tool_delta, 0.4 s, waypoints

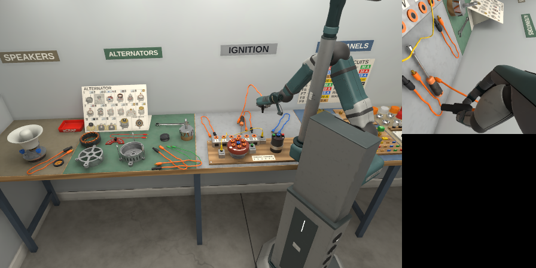R 356 834 1441, 18 74 65, -95 -5 32, 4, tips 14 33 124, 16 59 125, 7 45 63. Base. Camera 1895, -1 58 81, 100 2 0

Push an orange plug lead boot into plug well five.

R497489499502496495496t505523491i504478491m500500499 B500500500
